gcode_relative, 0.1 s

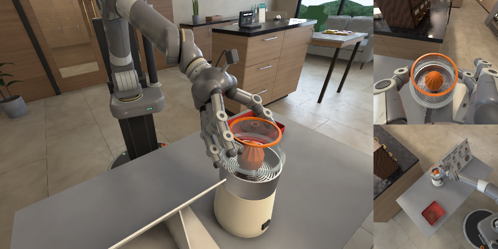R 808 276 285, 77 35 -53, 42 -91 0, 97, tips 0 -64 176, 30 98 175, 0 56 178, -30 95 176. Camera 1097 63 536, -81 20 -55, 27 96 -6

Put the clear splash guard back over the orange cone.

G91 G1 X0.2 Y0.5 Z-4.3 A0.0 B0.0 C0.0 S82.0
